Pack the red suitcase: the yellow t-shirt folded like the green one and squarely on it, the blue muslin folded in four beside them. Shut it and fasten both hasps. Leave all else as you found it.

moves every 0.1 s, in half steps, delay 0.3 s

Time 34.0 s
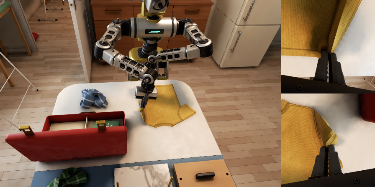C543 R514690433484599498402484489004e460623468 L513699490473596496404473489004e595623482

R548498506498500510500 L518498501497500516500e548506514
R544502505500500508500 L516498501497500516500e545514518
R528504505500500504500 L512500502e532512511
Le508504504
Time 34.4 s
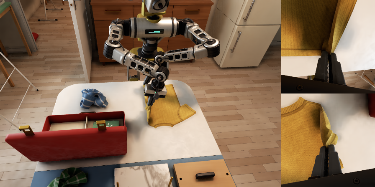C543 R525688434476597497403476489004e473621468 L517698490459591495409459489004e606624485

hold
hold
hold
hold
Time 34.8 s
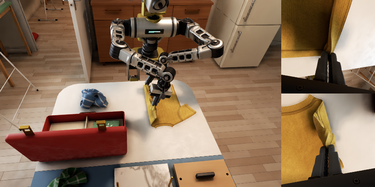C543 R528688435475597497404475489004e478622468 L518698490457590495411456490004e610625486

R500500500
R504500500500500502500 L500500500500500502500
R520502501500498506500 L504500502500500510500
R536506501500498508500 L510502502499500516500
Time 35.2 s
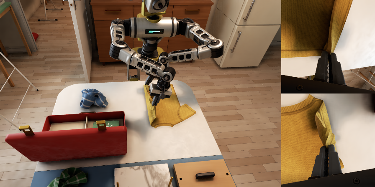C543 R528688434475597497404475489004e478622468 L518698490457590494411456489004e610625486

R540512503500500510500 L514504500497500518500
R534518505498500510500 L512506502497500518500
R530526503498500510500 L510508502499500518500
R528530503498500510500 L508510502499500518500
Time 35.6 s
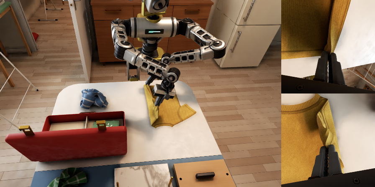C543 R534689435470595497405470489004e487624469 L520698490448585494415448490004e617629490

R522532503498500510500 L508510500497500518500
R516534503498500508500 L506512500497500518500e527520523
R510536500498500508500 L502514500497500518500
R506534500500500508500 L500512500497500516500
